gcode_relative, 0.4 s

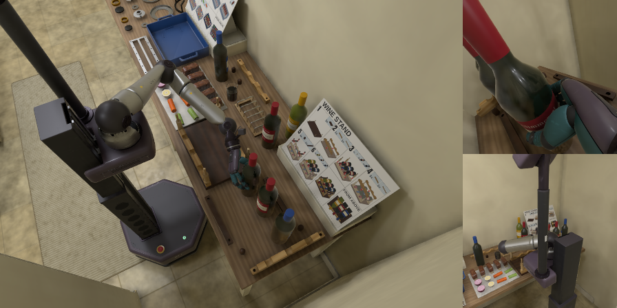R 452 -297 121, 45 -72 -53, -85 -53 0, 68, tips 13 10 125, 20 95 127, 4 91 125, -13 91 122, -28 92 108. Base. Camera 165 -731 1255, 20 44 -87, 90 -45 -2

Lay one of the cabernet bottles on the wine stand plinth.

G91 G1 X-1.8 Y4.6 Z82.7 A0.6 B-0.4 C-0.5 S53.3
M100 (thumb) 0.8 1.1 -0.4
